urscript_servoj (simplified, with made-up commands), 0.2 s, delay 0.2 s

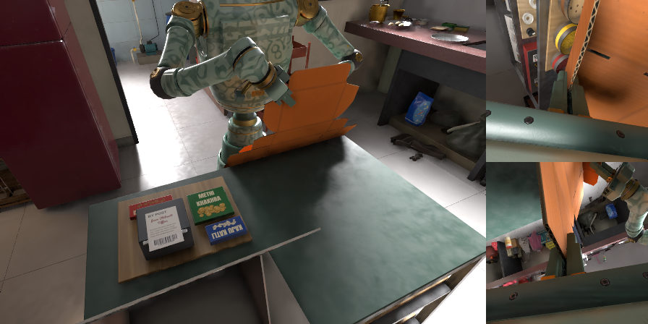R joints 68 31 -48 89 132 -102 -4, 506 -72 1076, -11 71 -69, -98 1 17, 3. L joints 34 48 -85 126 10 -62 14, 351 93 815, 58 -42 -70, 77 -1 64, 3. Torso joints 350. Base. Camera 1114 -472 1412, -73 30 -61, 39 92 -2
right: servoj([1.1922, 0.5434, -0.8331, 1.5538, 2.3024, -1.7875, -0.0619])
right: rq_move(249)
left: servoj([0.5933, 0.8398, -1.4766, 2.2067, 0.1699, -1.0887, 0.2431])
left: rq_move(249)
set_torso([0.350])
set_base([0.000, 0.000, 0.0000])

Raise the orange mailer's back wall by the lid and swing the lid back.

right: servoj([1.1245, 0.4844, -0.8371, 1.4143, 2.2319, -1.7748, -0.2010])
right: rq_move(255)
left: servoj([0.6729, 0.8697, -1.4515, 2.3293, 0.4319, -1.2043, 0.2262])
left: rq_move(255)
